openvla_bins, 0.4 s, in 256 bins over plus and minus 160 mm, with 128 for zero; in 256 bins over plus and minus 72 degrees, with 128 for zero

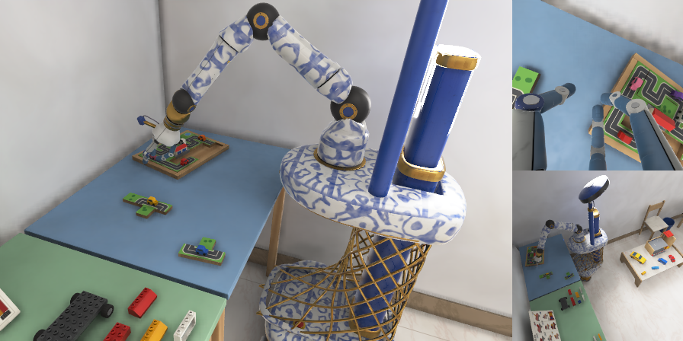R -349 -51 1219, -52 64 57, 43 -37 82, 32, tips 0 -45 147, 11 7 147, -11 7 147. Base. Camera 1436, 7 -86 -51

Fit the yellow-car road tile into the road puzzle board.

151 176 53 134 124 123 57 128 128 128 128 128 128 128 128 128 128 128 128
